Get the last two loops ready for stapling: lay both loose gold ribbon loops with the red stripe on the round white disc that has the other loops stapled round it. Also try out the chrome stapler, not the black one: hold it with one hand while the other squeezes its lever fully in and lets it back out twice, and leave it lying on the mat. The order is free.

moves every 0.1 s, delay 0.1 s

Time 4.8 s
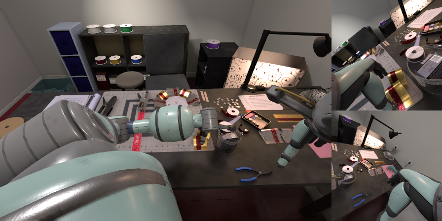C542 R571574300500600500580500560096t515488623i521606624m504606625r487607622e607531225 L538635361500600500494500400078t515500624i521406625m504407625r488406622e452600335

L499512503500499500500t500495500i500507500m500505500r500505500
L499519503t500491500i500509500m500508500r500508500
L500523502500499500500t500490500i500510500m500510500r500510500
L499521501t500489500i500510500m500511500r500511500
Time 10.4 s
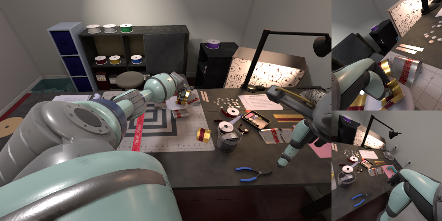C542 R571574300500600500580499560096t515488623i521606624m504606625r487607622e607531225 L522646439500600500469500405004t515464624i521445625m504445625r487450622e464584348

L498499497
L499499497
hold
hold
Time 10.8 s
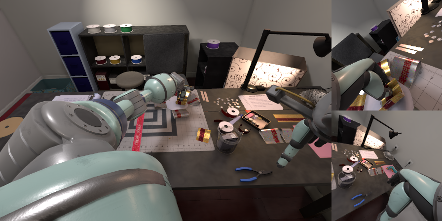C542 R571574300500600500580500560096t515488623i521606624m504606625r487607622e607531225 L523646439500600500469500405004t515464624i521445625m504445625r487450622e465584348

hold
Lt500503501i500497501m500497501r500497501
Lt499516501i501483502m500483502r499484502
Lt500530500i500469501m500470501r499466501
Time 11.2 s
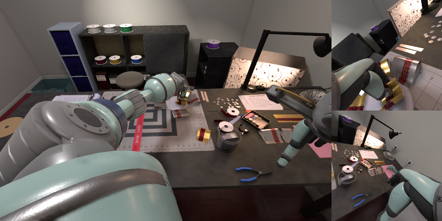C542 R571574300500600500580500560096t515488623i521606624m504606625r487607622e606531225 L523646439500600500469500405008t515466625i521443626m504443626r487448623e465584348

Lt500531499i500469499m500470499r500466499
Li500479498r501478498
Lt500509499m500490499r501489498
Lr501493499
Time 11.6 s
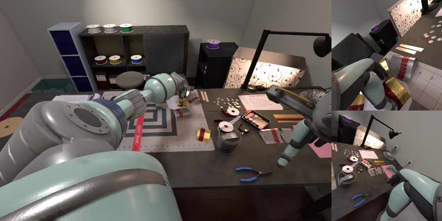C542 R571574300500600500580500560096t515488623i521606624m504606625r487607622e606531225 L523646439500600500469500405074t515498625i521409626m504410626r487412623e465584348

hold
hold
hold
hold
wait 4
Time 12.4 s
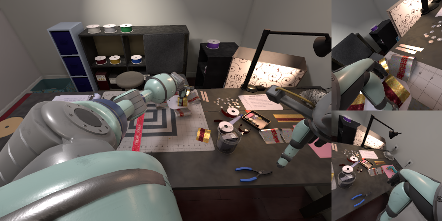C542 R571574300500600500580500560096t515488623i521606624m504606625r487607622e606531225 L523646439500600500469500405078t515500624i521407625m504407626r488406622e465584348

hold
L498496497
L498491497
L497483498
L498475498
L501469491
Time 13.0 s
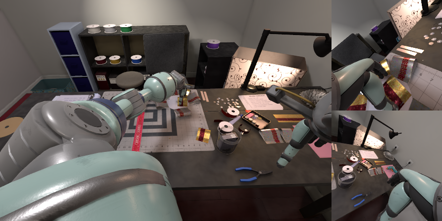C542 R571574300500600500580500560096t515488623i521606624m504606625r487607622e606531224 L522643439500600500469500405078t515500624i521407625m504407626r488406622e463583349

L506466479
L510474465e489499499
L513488454500501500500
L515500448
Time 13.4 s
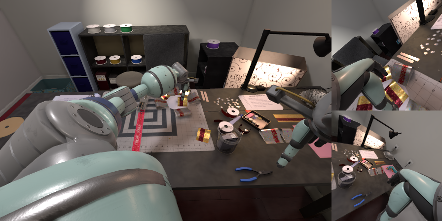C542 R571574300500600500580500560096t515488623i521606624m504606625r487607622e606531225 L525631431500600500469500405078t515500624i521407625m504407626r488406622e455581349

L516505446
L517505446
L517505447
L516505447
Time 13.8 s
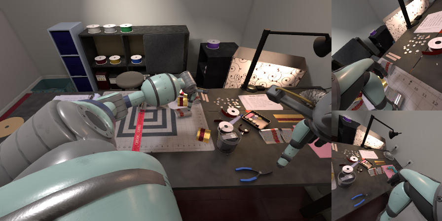C542 R571574300500600500580500560096t515488623i521606624m504606625r487607622e607531225 L533632409500600500468500405078t515500624i521407625m504407626r488406622e449585346

L516505446500501500500
L516505448
L515504452e518515492
L512503461
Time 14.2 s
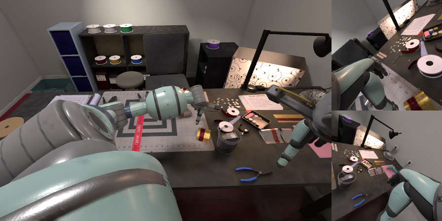C542 R571574300500600500580500560096t515488623i521606624m504606625r487607622e607531225 L541634387500600501467501405078t515500624i521407625m504407626r488406622e449592341

L508502472
L504501483
L501500493
hold
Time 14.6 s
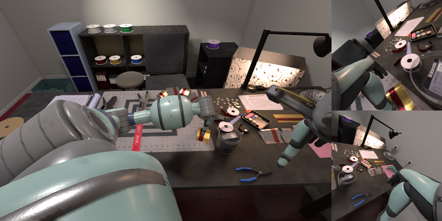C542 R571574300500600500580500560096t515488623i521606624m504606625r487607622e606531225 L545635374500600501467501406078t515500624i521407625m504407626r488406622e452595339

hold
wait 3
L498499499
hold
hold
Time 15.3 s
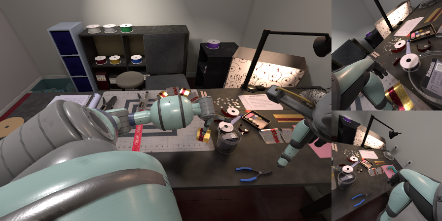C542 R571574300500600500580500560096t515488623i521606624m504606625r487607622e607531225 L545635374500600500467500406078t515500624i521407625m504407626r488406622e452595339

hold
L498505499t500496500i500504500m500503500r500503500
L498512499500498500500t500492500i500508500m500507500r500506500
L498519498t500490500i500510500m500509500r500509500
L499522498500498499500t500489500i500510500m500510500r500510500
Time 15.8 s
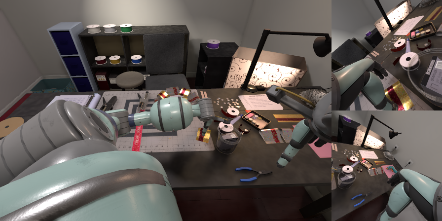C542 R571574300500600500580500560096t515488623i521606624m504606625r487607622e607531225 L545638374500600500468500405070t515496624i521411625m504410626r488409622e452596338

L499520498t500489500i500510500m500511500r500511500
L499514499t500489500i500511500m500511500r500511500
L499506500t500490500i500511500m500511499r499511500
Lt500491500i500511500m500510500r499511500
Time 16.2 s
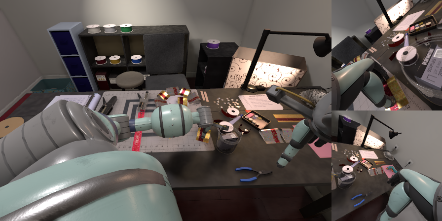C542 R571574300500600500580500560096t515488623i521606624m504606625r487607622e607531225 L545646373500600500470500405043t515482624i521425625m504424626r488423622e452599336

Lt500491500i500511500m500511500r500510500
L498499499t500490500i500505500m500505500r500506500
Lt500496500i500505500m500505500r500506500
Lt500496500m500504500
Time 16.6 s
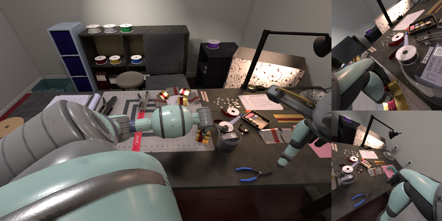C542 R571574300500600500580500560096t515488623i521606624m504606625r487607622e606531225 L545647373500600500470500405019t515471625i521437626m504437626r487435622e452599335

Lt500495498i500504499m500503499r500505500
Lt501484495i499510497m500505498r500507500
Lt502479492i499512495m500506497
Lt501486495i499508497
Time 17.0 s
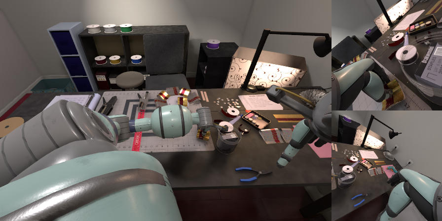C542 R571574300500600500580500560096t515488623i521606624m504606625r487607622e607531225 L545647373500600500470500405007t516463623i521443625m504441625r487442622e452599335

Lt501494498i500504499m500501500
Lt500496499i500503499
Lt500498500i500502500r500501500
Lt500501501i500501500m500500501r500502500
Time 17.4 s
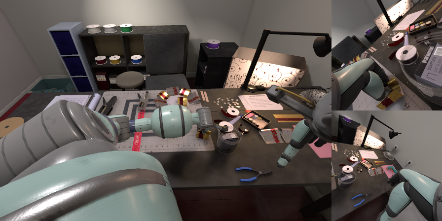C542 R571574300500600500580500560096t515488623i521606624m504606625r487607622e607531225 L545647373500600500470500405000t516458622i521445624m504444624r487445622e452599335

Lt500502501i500501500m500499501
Lt500503501r500502499
Li500500501
L499498499t499502501i500499501
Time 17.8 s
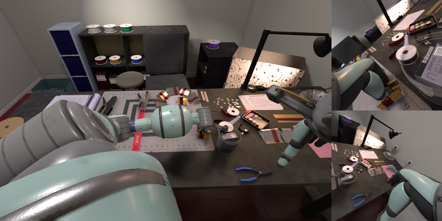C542 R571574300500600500580500560096t515488623i521606624m504606625r487607622e607531225 L545647373500600500470500405002t516461623i521445624m504443625r487447622e452599335

L499494500
L500487501t500501501r500501500
L500480502
L500476502i500501500m500501500
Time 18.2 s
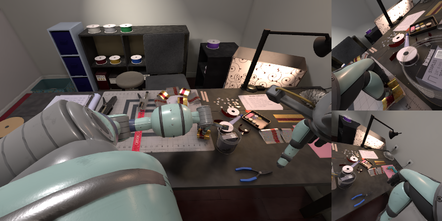C542 R571574300500600500580500560096t515488623i521606624m504606625r487607622e607531225 L545644374501600500470500405005t515464624i521444625m504443625r487448621e452599336

L500479502r500501500e512493508
L499485501
L499491501
Lr500501500
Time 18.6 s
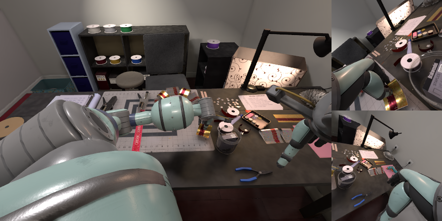C542 R571574300500600500580500560096t515488623i521606624m504606625r487607622e607531225 L545636375501600500470500405005t515464625i521444626m504444625r487449621e453596339

hold
hold
hold
L495496506
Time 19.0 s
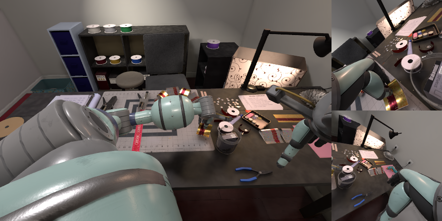C542 R571574300500600500580500560096t515488623i521606624m504606625r487607622e607531225 L545635375500600500470500405005t515464625i521444626m504444625r487450621e453595339

L490492516
L482488528
L476487537
L471489543
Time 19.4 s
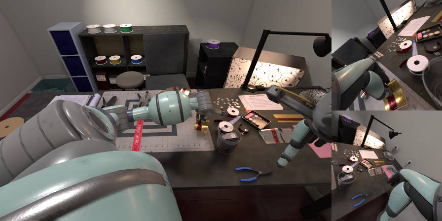C542 R571574300500600500580500560096t515488623i521606624m504606625r487607622e606531225 L542633381500600500470500405005t515464625i521444626m504444625r487450621e450592341

L468493546500500500500
L467497546
L466500546
L465501546
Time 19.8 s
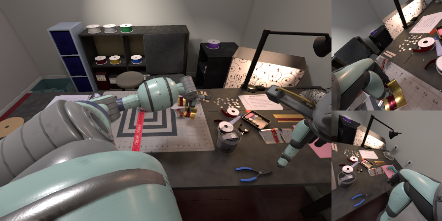C542 R571574300500600500580500560096t515488623i521606624m504606625r487607622e607531225 L529630401500600500470500405005t515464625i521444626m504444625r487450621e442584344

L465501546
L466501545500501500500e509492507
L467502545e514494508
L470508546
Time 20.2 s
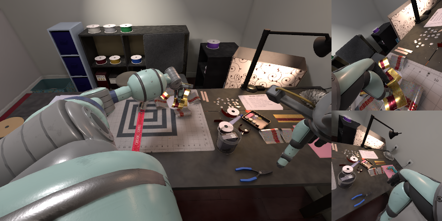C542 R571574300500600500580499560096t515488623i521606624m504606625r487607622e607531225 L515631421500600499469499405005t515464625i521444626m504444625r487450621e438579346

L477518542
L489527533
L500532523
L504527512
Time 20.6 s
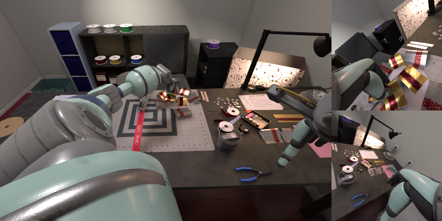C542 R571574300500600500580499560096t515488623i521606624m504606625r487607622e607531224 L506637439500600499469499405005t515464625i521444626m504444625r487450621e447579349

L504517504
L501508499
hold
hold
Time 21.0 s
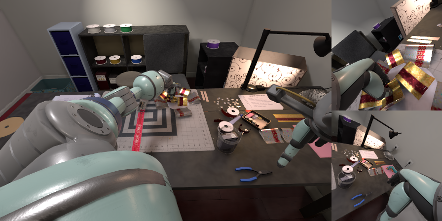C542 R571574300500600500580500560096t515488623i521606624m504606625r487607622e606531225 L507646444500600499469499405005t515464625i521445625m504444625r487450621e457581349

hold
hold
hold
hold
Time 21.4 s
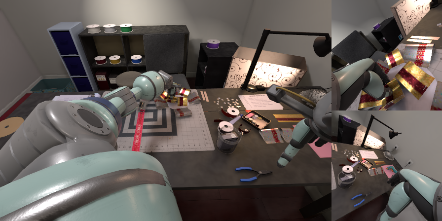C542 R571574300500600500580500560096t515488623i521606624m504606625r487607622e606531225 L507646444500600500469500405005t515464625i521445625m504444625r487450621e457581349

L499499497
hold
hold
hold
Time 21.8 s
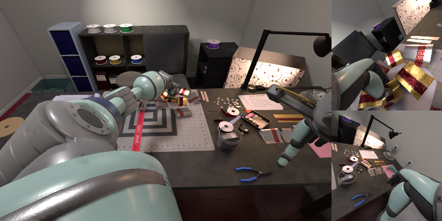C542 R571574300500600500580499560096t515488623i521606624m504606625r487607622e607531225 L507646444500600500469500405005t515464625i521445625m504444625r487450621e457581349

Lt499503500i500497500m500497501r500496501
Lt499516501i501483502m500484502r499482503
Lt499531501i500470502m500473502r498464502
Lt500532500i500469500m500471500r500465499
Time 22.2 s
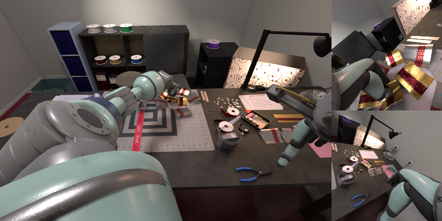C542 R571574300500600500580500560096t515488623i521606624m504606625r487607622e607531225 L507646444500600500469500405016t515469625i521439626m504438626r487443623e457581349

Li500478498m500482499r502478498
Li500488497m500488498r502489498
Lt500503499i500496499r501495499
hold
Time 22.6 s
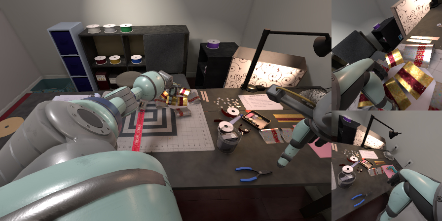C542 R571574300500600500580500560096t515488623i521606624m504606625r487607622e606531225 L507646444500600500469500405077t515500625i521407626m504410626r487408622e457582349

hold
hold
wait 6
L498495497
L498490497
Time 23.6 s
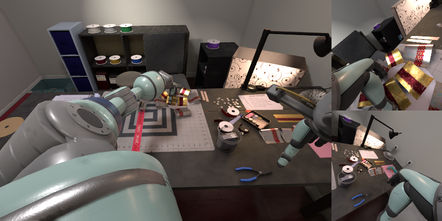C542 R571574300500600500580500560096t515488623i521606624m504606625r487607622e607531225 L508646444500600500469500405080t515501624i521406625m504406625r488405622e457582349

L497483497
L497474496
L497464494
L496453492
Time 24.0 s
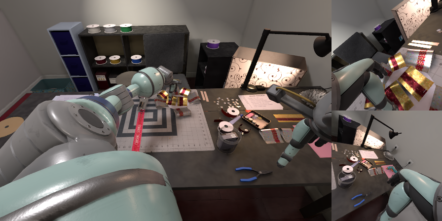C542 R571574300500600500580500560096t515488623i521606624m504606625r487607622e606531224 L507638443500600500469500405080t515501624i521406625m504406625r488405622e453580350

L495447490
L495444489
L495446489
L495448491e501481507
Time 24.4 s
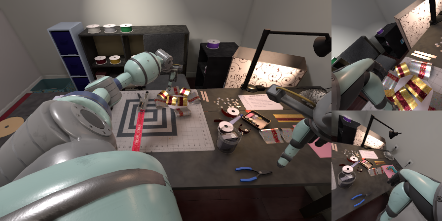C542 R571574300500600500580500560096t515488623i521606624m504606625r487607622e607531225 L506616439500600500469500405080t515501624i521406625m504406625r488405622e444573351

L495458492e505486506
L496469494e509493504
L497483495
hold
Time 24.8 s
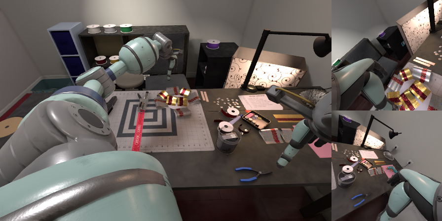C542 R571574300500600500580500560096t515488623i521606624m504606625r487607622e607531225 L506600437500600500469500405080t515501624i521406625m504406625r488405622e439566352

hold
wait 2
L497500498
L496500498
hold
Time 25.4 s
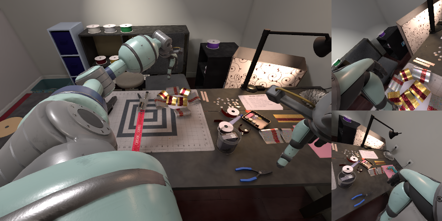C542 R571574300500600500580500560096t515488623i521606624m504606625r487607622e607531225 L506599436500600500469500405080t515501624i521406625m504406625r488405622e439565353

hold
hold
R499501499 L497502498
R498506499e501510499 L497507498e514512502
R498514499e501518499 L498514498e515520503
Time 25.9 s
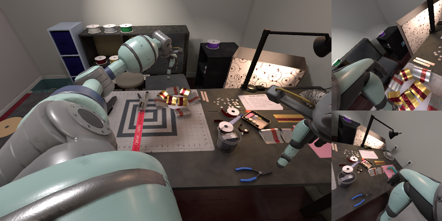C542 R571574300500600500580500560096t515488623i521606624m504606625r487607622e607531225 L505599436500600500469500405080t515501624i521406625m504406625r488405622e439565352

R498522499e501526499 L498522499e515527503
R499525500e501529498 L498526499e515530502
R499525500e502528498 L498525499e514530502
R499524499e501527498 L498523498e514529502
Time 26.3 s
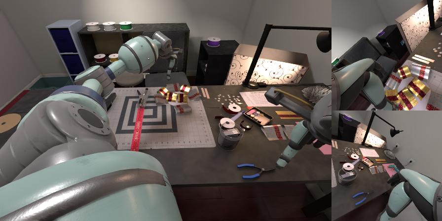C542 R571575300500600500580500560096t515488623i521606624m504606625r487607622e607532225 L505600436500600500469500405080t515501624i521406625m504406625r488405622e439565352

R499522499e501526498 L497522498e514528502
R498520499e501525499 L497521498e514527502
R498519499e501524499 L498520499e514526502
R498520499e501525499 L498521499e514527502
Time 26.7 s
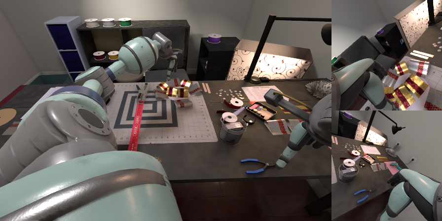C542 R571576300500600500580500560096t515488623i521606624m504606625r487607622e607532225 L505601437500600500469500405080t515501624i521406625m504406625r488405622e439565353

R499520499e501526498 L498521498e514528502
R499518499e501525498 L498519498e514527502
R499514499e501521499 L498514498e514524503
Re501513499 Le514516503
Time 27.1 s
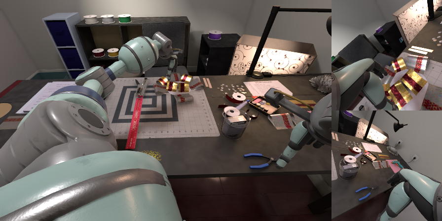C542 R571575300500600500580500560096t515488623i521606624m504606625r487607622e607532225 L506601436500600500469500405080t515501624i521406625m504406625r488405622e439565353

hold
R498499499 L497499499
hold
hold
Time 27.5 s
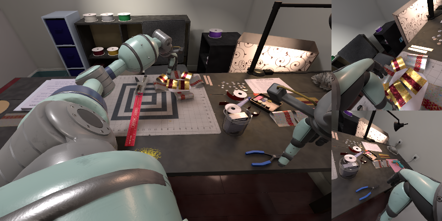C542 R571574300500600500580499560096t515488623i521606624m504606625r487607622e607531225 L505598437500600500469500405080t515501624i521406625m504406625r488405622e440565353

L496501498501503500500
L492501498501506500500
L486501498502510500500
L481502497502513500500
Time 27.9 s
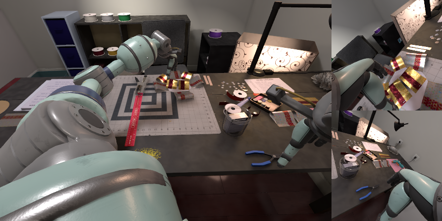C542 R571574300500600500580500560096t515488623i521606624m504606625r487607622e607531225 L504599436499600501464501407080t515501624i521406625m504406625r488405622e438564352

L479502497502515500500
L478502497502516500500
L477503496503517501500
L475503496503517501500
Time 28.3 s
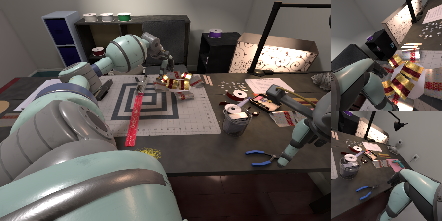C542 R571574300500600500580500560096t515488623i521606624m504606625r487607622e607531225 L497600436499600504445503417080t515501624i521406625m504406625r488405622e429560350

L475503495502517501500
L475503495502518501500
L476503494502518500500
L476502494503517500500
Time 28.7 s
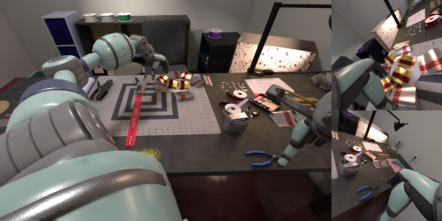C542 R571574300500600500580500560096t515488623i521606624m504606625r487607622e607531225 L489601436499600508425505434080t515501624i521406625m504406625r488405622e422554348

L476502494503517501500e503514499
L476503493503518501500
L478503492502518500500
L478502493502518501500
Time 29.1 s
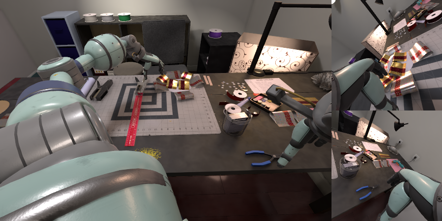C542 R571574300500600500580500560096t515488623i521606624m504606625r487607622e607531225 L481602436501599513411506456080t515501624i521406625m504406625r488405622e420556347

L478502493503518501500
R499499499 L478502493503518501500
L478502493503518501500
L479502494503517501500
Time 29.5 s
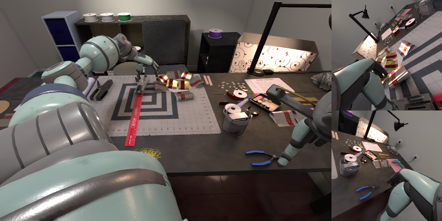C542 R571574300500600500580500560096t515488623i521606624m504606625r487607622e607531225 L472603435504599516402507481080t515501624i521406625m504406625r488405622e422559347

L481503494503516501500
L483502494502514501500
L487501494502511501500
L491500495501507500500
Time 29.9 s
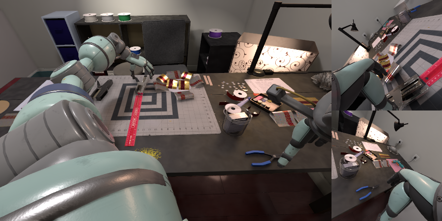C542 R571574300500600500580500560096t515488623i521606624m504606625r487607622e607531225 L465604434507598519400506505080t515501624i521406625m504406625r488405622e427559349

hold
L497500495500501500500
hold
hold
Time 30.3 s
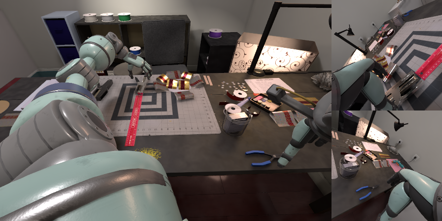C542 R571574300500600500580500560096t515488623i521606624m504606625r487607622e607531225 L463604434508598519401506512080t515501624i521406625m504406625r488405622e429558351

L499500495
hold
L500504495t500497500i500503500m500504500r500503500
L500511496t500495500i500505500m500505500r500504500
L501519496m500505500r500504500
L501524496t500496500i500505500m500505500r500504500
